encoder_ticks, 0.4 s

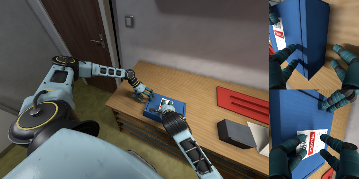R joints 24 12 -60 119 -4 -87 45, 443 45 930, 66 24 -71, 67 23 71, 27, tips 18 -24 132, 19 20 131, -19 20 131, -19 -24 132. L joints 82 63 -108 99 122 -42 -66, 477 176 887, 11 -64 -76, -13 75 -65, 73, tips 19 46 131, 19 -44 131, -19 -43 131, -19 45 132. Torso joints 720. Base. Camera 119 45 1417, 54 36 -76, 56 -83 0
2320,2188,1369,3406,2008,1059,2559,27,18,-24,132,19,20,131,-19,20,131,-19,-24,132,2987,2762,823,3178,3440,1573,1293,73,19,46,131,19,-44,131,-19,-43,131,-19,45,132,720,0,0,2048

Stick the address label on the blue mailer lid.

2352,2267,1502,3473,2146,1035,2479,50,18,-34,131,19,33,131,-19,33,131,-19,-34,131,3103,2908,814,3362,3386,1504,1402,75,19,46,131,19,-46,131,-19,-45,131,-19,46,132,721,0,0,2048
